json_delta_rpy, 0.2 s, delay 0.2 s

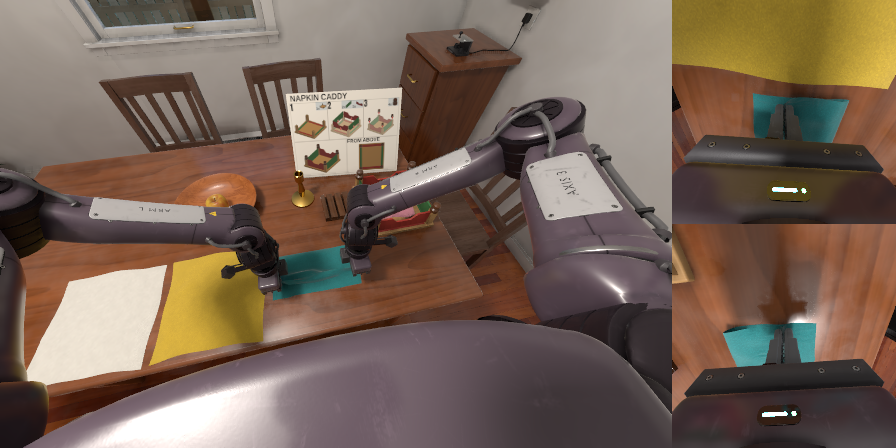R 382 -128 18, 0 0 -100, -100 0 0, 2. L 382 107 17, 0 -1 -100, 100 0 0, 2. Base. Head -12 56. Camera 126 -15 665, 54 -12 -83, -21 -98 0

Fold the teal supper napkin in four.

{"right": {"grip": 0.00}, "left": {"position": {"x": -0.1, "y": 0.0, "z": -1.2}, "grip": 0.00}}
